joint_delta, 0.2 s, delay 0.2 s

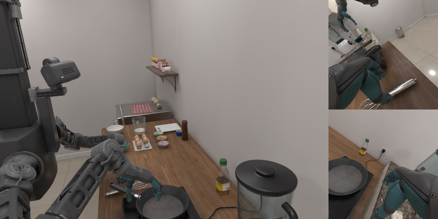R joints 59 77 -43 137 67 -86 55, 438 -276 292, -1 0 -100, 100 -1 -1, 80, tips 15 -1 125, 21 93 126, 4 94 126, -13 95 122. L joints 4 52 -18 128 81 -75 -45, 352 172 89, 0 -7 -100, -7 100 -7, 49, tips 15 -15 125, 21 -79 125, 4 -79 125, -12 -79 122. Torso joints 340. Base. Camera 383 -983 827, 20 93 -30, 97 -22 -5

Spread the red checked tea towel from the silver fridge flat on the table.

Rt500501500i500500500m500500500r500500500 L466486470470462540460488t500492499i500506500m500504500r500505500 B500500500
